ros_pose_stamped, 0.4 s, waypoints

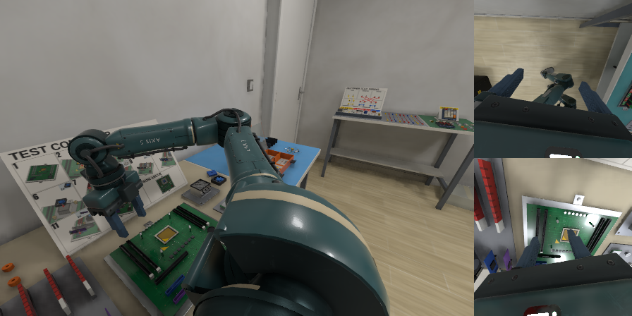R 401 -345 99, -13 -5 -99, 7 -100 4, 56. L 140 470 140, 0 0 -100, 87 -50 0, 110. Base. Head -74 26. Camera 53 -87 443, 24 -87 -43, -96 -27 0
right_pose: {position: {x: 0.4007, y: -0.3448, z: 0.0986}, orientation: {x: 0.997, y: 0.032, z: -0.064, w: 0.021}}
right_gripper: {position: 0.0558}
left_pose: {position: {x: 0.1401, y: 0.4697, z: 0.1399}, orientation: {x: -0.866, y: -0.500, z: 0.001, w: 0.001}}
left_gripper: {position: 0.1100}
base: {forward: 0.0000, left: 0.0000, turn_left: 0.000}
head: {pan: -1.300, tilt: 0.451}

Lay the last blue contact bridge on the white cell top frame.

right_pose: {position: {x: 0.4012, y: -0.3460, z: 0.0976}, orientation: {x: 0.997, y: 0.031, z: -0.065, w: 0.021}}
left_pose: {position: {x: 0.1408, y: 0.4686, z: 0.1405}, orientation: {x: -0.866, y: -0.500, z: 0.001, w: 0.001}}
base: {forward: 0.0213, left: -0.0418, turn_left: -0.113}
head: {pan: -1.298, tilt: 0.451}
